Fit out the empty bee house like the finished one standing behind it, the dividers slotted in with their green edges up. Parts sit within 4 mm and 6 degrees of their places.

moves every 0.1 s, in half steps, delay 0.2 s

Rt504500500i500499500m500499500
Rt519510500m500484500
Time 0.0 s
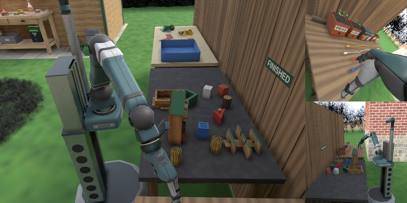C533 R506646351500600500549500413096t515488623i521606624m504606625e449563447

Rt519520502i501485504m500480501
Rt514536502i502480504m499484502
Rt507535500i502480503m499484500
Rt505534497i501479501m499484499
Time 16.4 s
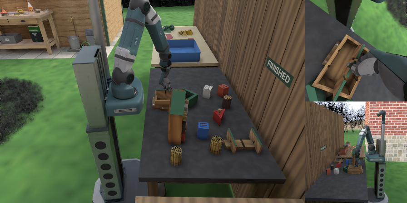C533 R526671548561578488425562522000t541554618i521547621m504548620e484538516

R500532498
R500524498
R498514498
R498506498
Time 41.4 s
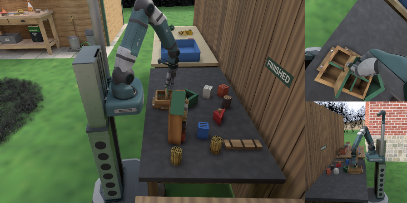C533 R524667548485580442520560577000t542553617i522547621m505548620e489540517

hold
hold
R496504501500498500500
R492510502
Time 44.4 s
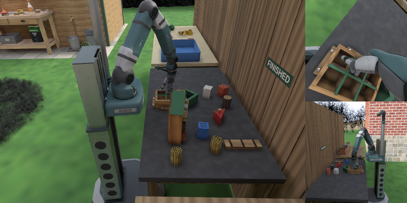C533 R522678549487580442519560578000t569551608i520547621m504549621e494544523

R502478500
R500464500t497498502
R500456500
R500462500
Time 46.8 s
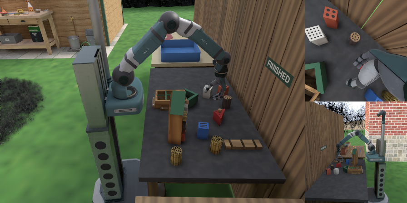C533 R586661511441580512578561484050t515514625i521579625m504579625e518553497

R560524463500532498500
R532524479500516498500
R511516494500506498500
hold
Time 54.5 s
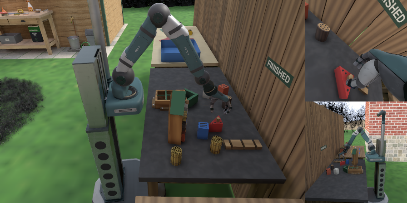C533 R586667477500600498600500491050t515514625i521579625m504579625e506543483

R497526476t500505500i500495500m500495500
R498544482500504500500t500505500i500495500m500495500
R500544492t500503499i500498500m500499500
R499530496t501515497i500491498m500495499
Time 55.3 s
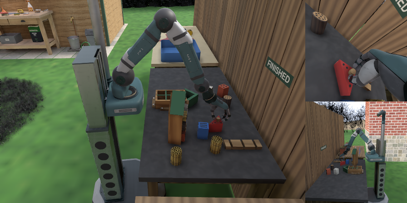C533 R586676473500600498599500488025t516529623i521567624m504570625e512548481

Rt499489502
Rt500495500
Rt500506500i500496500m500495500
Rt500507500
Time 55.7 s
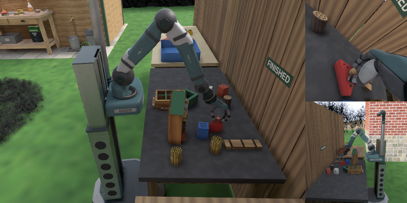C533 R586676473500600498599500488033t515523625i521571625m504571625e512548481

Ri500495500m500494500
Rt500505500i500495500m500494500
Rt500505500i500496500m500494500
Ri500495500m500494500
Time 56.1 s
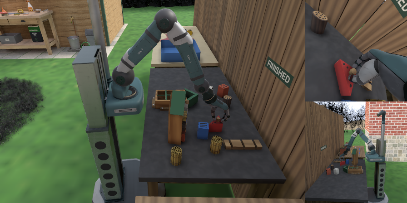C533 R586676473500600498599500488022t515529625i521566625m504565626e512548481

Ri500495500m500494500
Rt500500499i500501500m500494500
Ri500501500m500494500
Rm500494499
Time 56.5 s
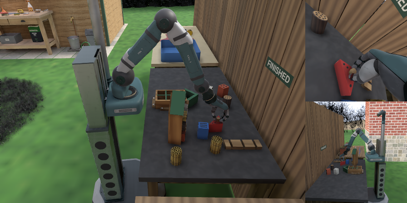C533 R586676473500600498599500488014t515531625i521563626m504559626e512548481

Rt500505499i500495499m500499499
Rt500508499i500494499m500500499
R500498500t500506499
R497482507500498500500t501507499
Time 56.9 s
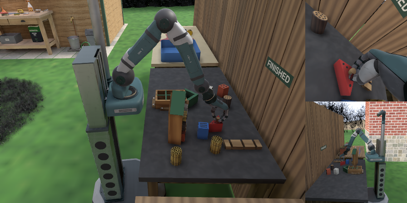C533 R586676473500600498599500488012t515531624i521563626m504553625e512548481

R495462515498496500500t501507498i499494498m500499499
R484440540498490500500
R472426565498484500500t501508498i499493498
R466424582498478500500t501509498i499492498
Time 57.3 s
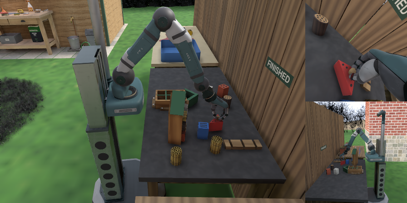C533 R585671475500600497600500490010t515533624i521562626m504554625e506543483

R461430592498476500500t502510497
R461440598498474500500i500491497m500499499
R458446604498472500500i500491497
R457456609498470502500
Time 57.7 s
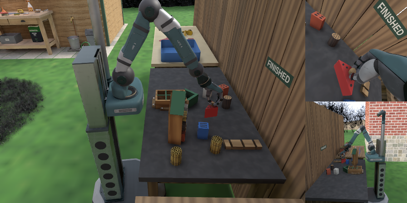C533 R579658489500600496600500504010t515533624i521563626m504554624e494537488

R454466614498468502500
R452478616498468500500
R453488618500466500500
R452500616498466500500
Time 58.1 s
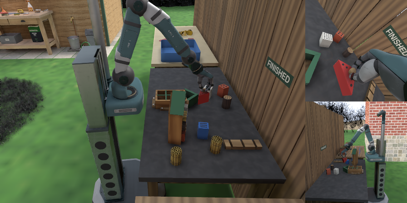C533 R570648510501600494597500525009t515534624i522562626m504553624e482532493

R455510609498468500500
R461516592500474500500
R470522571500480500500
R481524547500486500500m500500501
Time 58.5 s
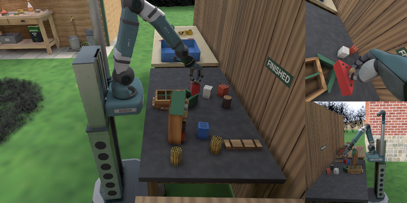C533 R561648533503600493588501547009t515534624i522562626m504553624e479532496

R490524529
R493520514
R495512507
R498506502
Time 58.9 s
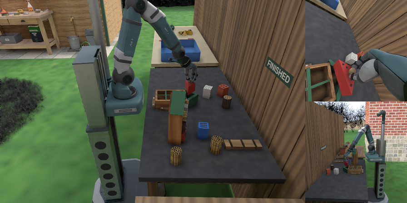C533 R557653543504600493583501556009t515534624i522562626m504554625e482533501

R500502502500500500500
hold
hold
R500500498504504499500
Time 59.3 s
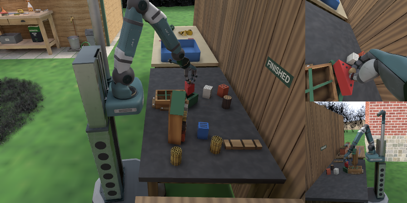C533 R556654544504600493583501556009t515534624i522562626m504554625e483533501

R501502496506508501500
R503508495506508501500
R503514495504508501500
R501518496
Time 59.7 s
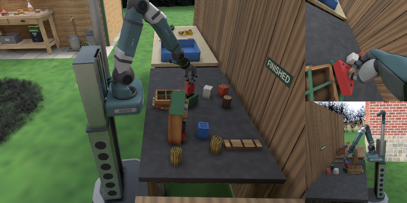C533 R556654543504600495584500554009t515534624i522562626m504554625e483533501

R499522496
R501524496
R501528496500502500500
R501538496
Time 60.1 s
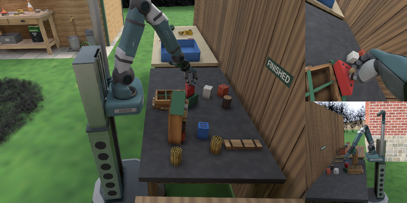C533 R557658543503600497586499551009t515534624i522562626m504554625e486535503

R501548496
R502550498
R502546500
R500534500
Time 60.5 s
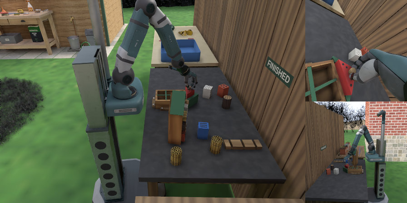C533 R557666542503600497587499550009t515534624i522562626m504554625e493538506

R500522498
hold
hold
hold
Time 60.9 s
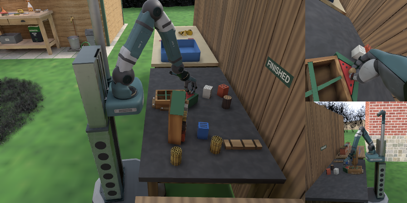C533 R557674542503600497587499550009t515534624i522562626m504554625e499542509

R500500500t501505499i499495499
Rt499500500i500499500
Rt500498500i500502500m500502500
Rt500496500i500504500m500505500
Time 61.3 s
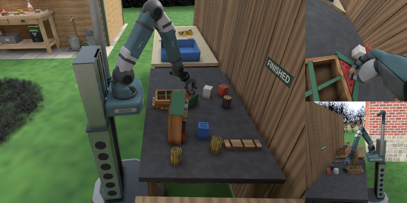C533 R557674542503600497587499550010t515534624i522563626m504554625e499542509

Rt501491500i500510499m500512500
Rt501491500i500508499m500514500
Rt500495500i500503500
Rt500499500i500499500
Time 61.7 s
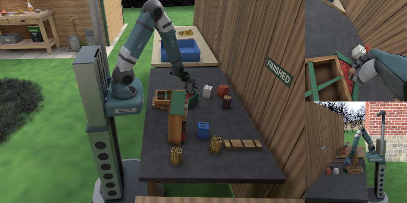C533 R557674542503600497587499550019t515529624i521567626m504559625e499542509

hold
Ri500498500
R500492500
R500478500
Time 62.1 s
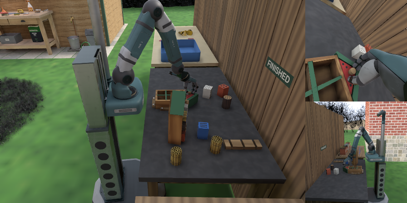C533 R557674542503600497587499550031t515524624i522570625m504569625e499542509

R511460504
R531442512
R560442523500502500500
R590458533
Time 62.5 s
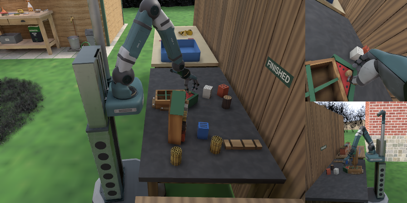C533 R559668542503600497587499550030t515524624i521569626m504570625e496540507

R608478539500502500500
R614486540500502500500
R614488540
R614490540500502498500
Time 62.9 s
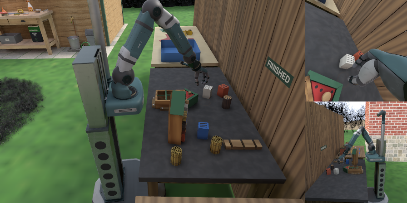C533 R578660549503600496587500549030t515524624i521569626m504570625e499541508

R614496540
R614500540
R608506539500500500500
R597516535
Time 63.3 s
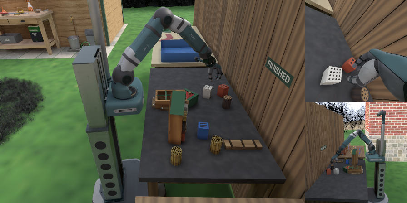C533 R602659558502600496588500548030t515524624i521569626m504570625e512551513

R573524526500500498500
R544528514
R518520507
R504510501
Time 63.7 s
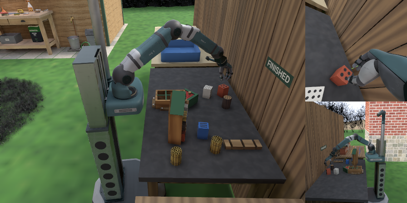C533 R620662564502600495588501548030t515524624i521569626m504570625e524567518

hold
R500500500
hold
R500500500t500488500i500512500m500512501
Rt500483500i500517500m500517501
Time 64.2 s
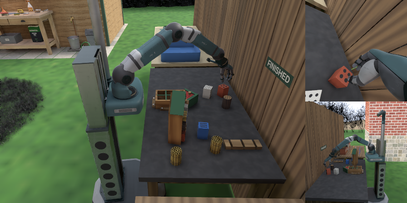C533 R622664565503600495588500548030t515524624i521569626m504570625e526570518

hold
hold
hold
hold
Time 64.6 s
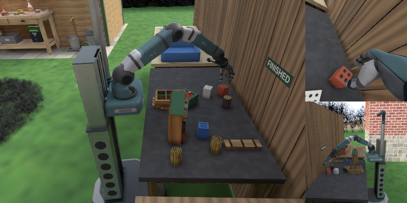C533 R622664565503600495588500548061t515509625i522585626m504585626e526570518

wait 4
R498516498500502500500
R497536496502502502500
R498554498
R500558500
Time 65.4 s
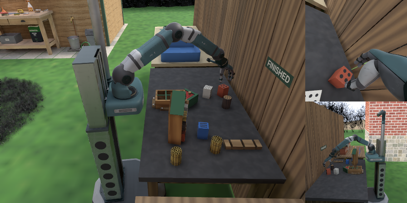C533 R621665565503600495588500547064t515507624i522586626m504586626e526570519

R500544500500500500500
R500526498
hold
R500504500
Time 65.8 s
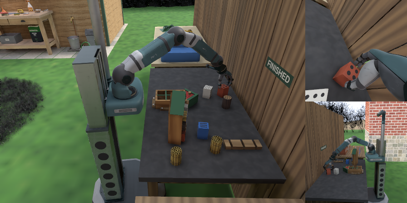C533 R621676564502600496588500547064t515507624i522586626m504586626e529575520

R500500500
hold
hold
hold
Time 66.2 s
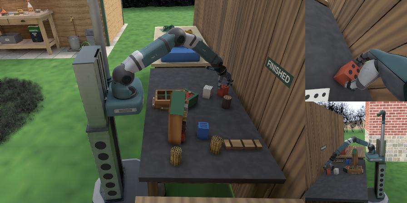C533 R621678564502600496589500547064t515507624i522586626m504586626e529576520

Rt500506500i500496500m500495500
hold
Rt500506500i500496500m500495500
Rt500505500i500495500m500494500
Rt500504500i500495500m500494500
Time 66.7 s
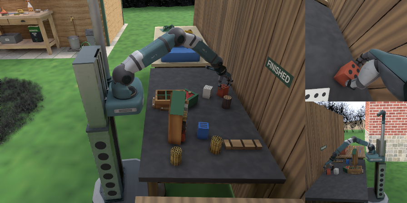C533 R621677564502600496589500547054t515513624i521582626m504582626e529576520

Rt500499500i500495500m500494500
Rt500501500i500499500m500499499
Rt500506500i500497500m501498499
Rt500511499i499496499
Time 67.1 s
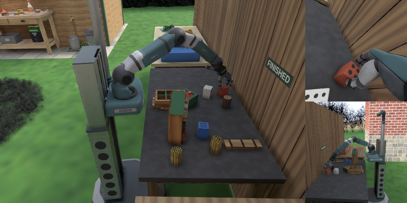C533 R621677564502600496589500547051t515512625i521578626m504578626e529576520

Rt500511499i499494499m500496499
R500500498504508501500t500511499i499492499m500494499
R501502496513520505500i500492499
R501504494522532508500
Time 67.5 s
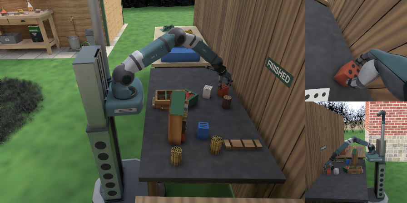C533 R621678564502600496589500546049t515515625i521579625m504579626e529576520

R500504492531544510500i500493499
R500504492537550509500
R498504492540552506500t503511498
R496506493544550503500
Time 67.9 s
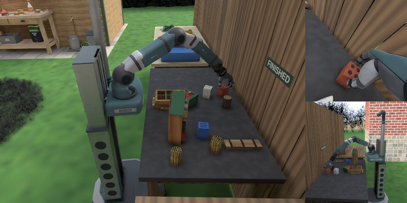C533 R621678564497599514598500522048t513515625i521578625m504579626e529575519

R496506491545548499500
R496506493540540498500
R497504495532530498500
R497494495520518496500
